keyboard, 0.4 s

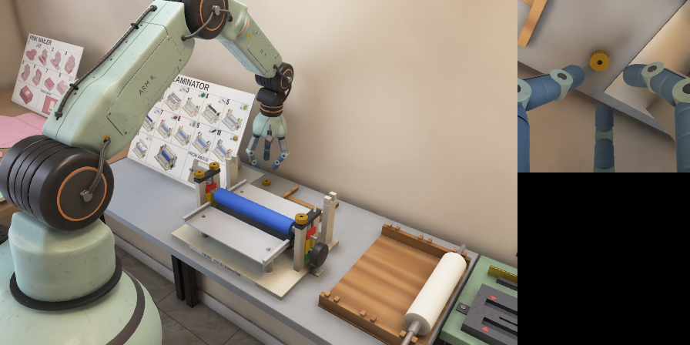R 20 562 1057, -7 100 6, -84 -9 53, 39, tips 0 -27 146, 24 14 147, -24 14 147. Base. Camera 644, 0 49 87, 100 0 0

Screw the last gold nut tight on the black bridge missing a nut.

> f25 w6 i1 q2
